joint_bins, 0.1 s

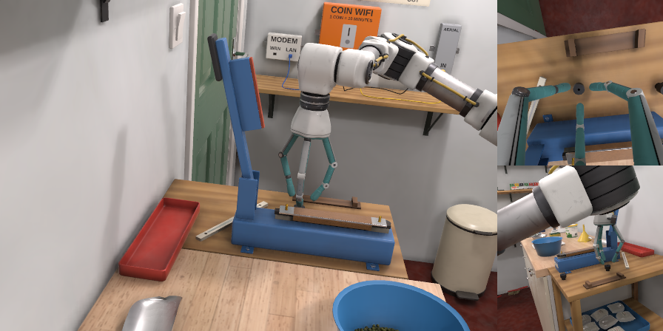R joints 126 19 -90 103 111 -92 -68, 581 47 48, 0 0 -100, -88 47 0, 41, tips 0 -27 199, 23 13 200, -23 13 200. Torso joints 168. Camera 439 1080 545, 23 -89 -39, -96 -28 8

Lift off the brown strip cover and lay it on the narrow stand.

136 121 127 125 135 130 160 84 128 128 128 128 128 128 128 128 128 127
